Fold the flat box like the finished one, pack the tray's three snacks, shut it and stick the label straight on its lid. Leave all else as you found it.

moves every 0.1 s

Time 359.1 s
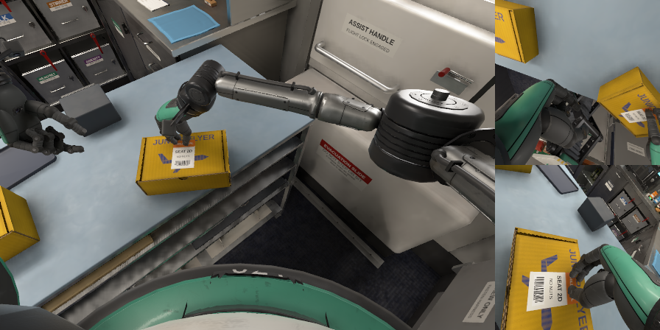C558 R457618343501600499409502542012t515534624i523560625m506561625r490540566l478539560e553558299 L414592324589542483545419536016t514475624i515431625m507457574r490460566l479461560e378514265 E504556

hold
hold
R501513505
R498512507
R495512511m500508504
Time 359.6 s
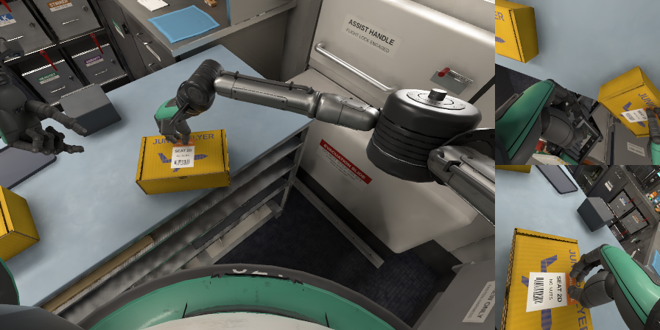C558 R456618344501600499409501542012t515534624i523560625m506561625r490540566l478539560e552558299 L414592324589542483545419536016t514475624i515431625m507457574r490460566l479461560e378514265 E504556

R491512513i502513503
R489512515
R488511515i503513503
R489511514
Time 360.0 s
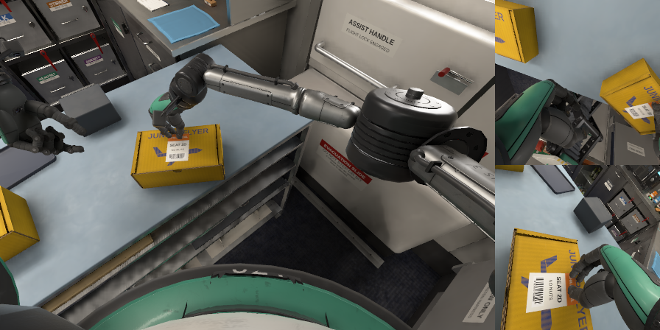C558 R452618349502600499409502542012t515534624i523560625m506560625r490540566l478539560e545557299 L414592324589542483545419536016t514475624i515431625m507457574r490460566l479461560e378514265 E504556

R490511513
R491511511
R494511509m501508503
R497511506
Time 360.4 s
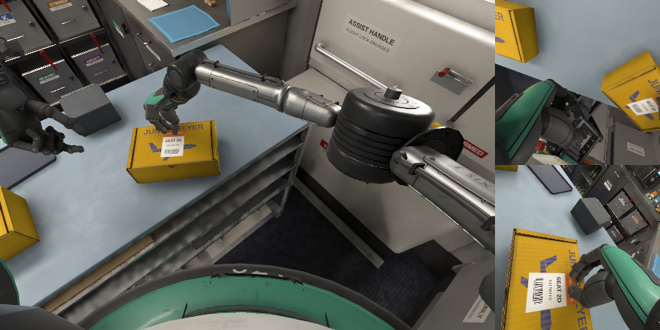C558 R448618353502600499409502542012t515534624i524560625m506560625r490540566l478539560e538556298 L414592324589542483545419536016t514475624i515431625m507457574r490460566l479461560e378514265 E504556

hold
hold
R499500502
R500497502t500499500i502515502m500509503
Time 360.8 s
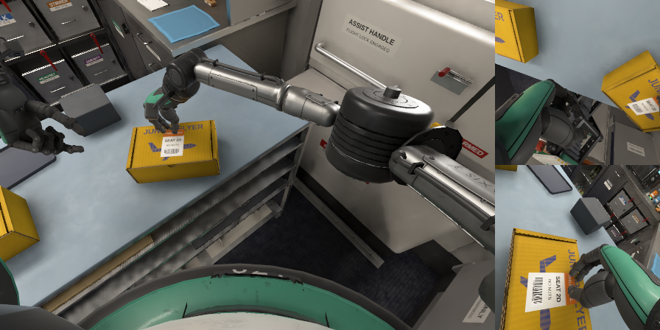C558 R448617353502600499409502542015t515534624i525563626m507563626r490540566l478539560e537556298 L414592324589542483545419536016t514475624i515431625m507457574r490460566l479461560e378514265 E504556

R503488501m500507502
R511479497500499500500t500497500i498496498m500506500
R530475490501499502500t500494500m500502498e547491510
R549480484501498504500t500496500i498492498m500497497e568495506
